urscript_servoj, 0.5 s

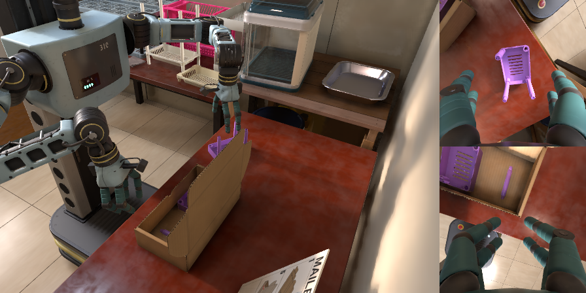R joints 46 66 -44 128 72 -93 123, 419 -238 762, 20 7 -98, 34 -94 0, 34, tips 19 -25 131, 19 25 131, -19 25 131, -19 -25 131. L joints 81 55 -79 110 87 -95 14, 450 211 771, 0 -1 -100, -75 66 0, 112, tips 19 66 131, 19 -66 131, -19 -66 131, -19 66 131. Torso joints 502. Base. Camera 868 -600 1352, -38 70 -61, 87 49 2
servoj([0.7985, 1.1496, -0.7757, 2.2416, 1.2587, -1.6265, 2.1532]) # right
rq_move(178) # right
set_thumb([0.019, -0.025, 0.131]) # right
set_index([0.019, 0.025, 0.131]) # right
set_middle([-0.019, 0.025, 0.131]) # right
set_ring([-0.019, -0.025, 0.131]) # right
servoj([1.4168, 0.9542, -1.3827, 1.9185, 1.5122, -1.6531, 0.2379]) # left
rq_move(0) # left
set_thumb([0.019, 0.066, 0.131]) # left
set_index([0.019, -0.066, 0.131]) # left
set_middle([-0.019, -0.066, 0.131]) # left
set_ring([-0.019, 0.066, 0.131]) # left
set_torso([0.502])
set_base([0.000, 0.000, 0.0000])

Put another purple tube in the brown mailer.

servoj([0.7980, 1.1486, -0.7771, 2.2414, 1.2566, -1.6265, 2.1538]) # right
rq_move(177) # right
set_thumb([0.019, -0.026, 0.131]) # right
servoj([1.4291, 1.0002, -1.4013, 1.9140, 1.5174, -1.6421, 0.2973]) # left
rq_move(1) # left
set_torso([0.503])
set_base([0.000, 0.000, 0.0003])
